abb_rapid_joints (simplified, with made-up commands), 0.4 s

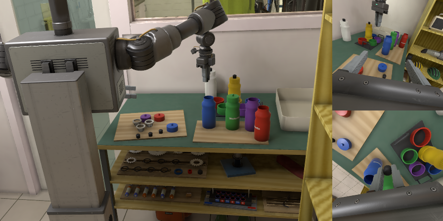R joints 111 50 -131 77 -68 18 -121, 552 -510 232, 0 0 -100, 84 -54 0, 20. L joints 64 17 -109 113 15 -19 -122, 399 -157 233, 18 -97 -17, -98 -18 0, 96. Torso joints 926. Base. Camera -1134 -446 830, 91 8 -41, 6 -100 -7
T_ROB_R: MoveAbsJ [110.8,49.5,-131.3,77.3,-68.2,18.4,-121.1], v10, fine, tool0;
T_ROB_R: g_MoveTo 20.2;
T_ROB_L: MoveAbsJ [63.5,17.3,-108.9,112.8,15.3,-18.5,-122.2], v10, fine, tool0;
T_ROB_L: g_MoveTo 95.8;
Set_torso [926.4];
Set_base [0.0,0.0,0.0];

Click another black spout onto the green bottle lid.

T_ROB_R: MoveAbsJ [114.0,50.9,-133.0,75.2,-70.7,20.6,-147.3], v100, fine, tool0;
T_ROB_R: g_MoveTo 0.0;
Set_base [0.1,0.0,0.0];
